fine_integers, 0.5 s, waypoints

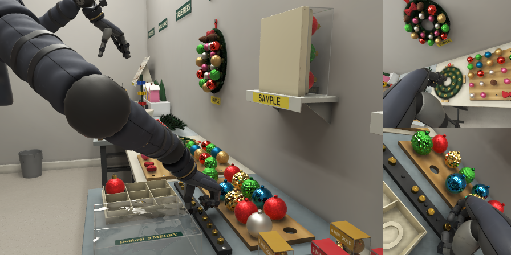R 475 -380 -4, 0 0 -100, 99 -16 0, 10, tips 17 29 106, 17 65 108, 7 43 74, -10 40 66, -22 39 60. L 559 170 427, 0 0 -100, -100 0 0, 96, tips 15 12 123, 21 -106 124, 4 -106 125, -13 -107 122, -28 -104 102. Base. Camera -111 -965 377, 68 72 -18, 73 -69 0
47490,-37962,-355,23915,20345,-54,1037,1736,2862,10636,1745,6490,10795,664,4308,7382,-1016,4016,6606,-2168,3873,5966,55882,16977,42746,22200,-22204,-29,9600,1512,1202,12308,2106,-10567,12423,401,-10621,12529,-1250,-10689,12155,-2811,-10440,10220,0,0,0

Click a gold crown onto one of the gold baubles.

47480,-37953,-319,23886,20374,-63,122,1737,3289,10598,1854,5626,10804,663,4318,7355,-1020,4026,6579,-2101,3947,5892,55881,16991,42744,22200,-22203,-26,9600,1512,1200,12309,2106,-10567,12423,401,-10621,12529,-1250,-10689,12155,-2811,-10440,10220,-1,0,-1
